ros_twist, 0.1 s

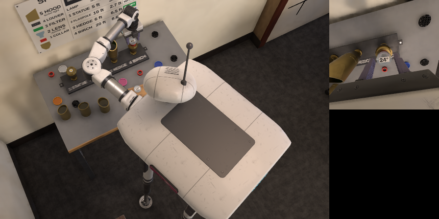R 702 -305 139, -1 0 -100, -29 -96 0, 53. Base. Camera -163 439 1719, 25 -32 -91, -72 -69 5

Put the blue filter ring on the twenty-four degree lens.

twist: {linear: {x: -0.059, y: -0.014, z: 0.128}, angular: {x: 0.00, y: 0.00, z: 0.00}}
gripper: {position: 0.065}
cmd_vel: {linear: {x: 0.000, y: 0.000}, angular: {z: 0.00}}
